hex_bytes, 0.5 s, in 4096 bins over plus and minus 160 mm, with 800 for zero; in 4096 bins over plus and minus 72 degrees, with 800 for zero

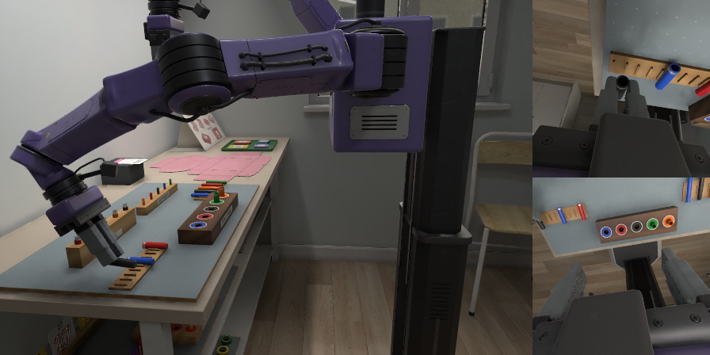R -214 6 899, 0 100 0, 13 0 99, 94. L -289 313 639, 48 88 -7, 15 0 99, 14. Base. Camera 1183, -1 26 96, 100 3 0

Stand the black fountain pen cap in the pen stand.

8008008008008008000006C8ADC764849A03906FFF800800800
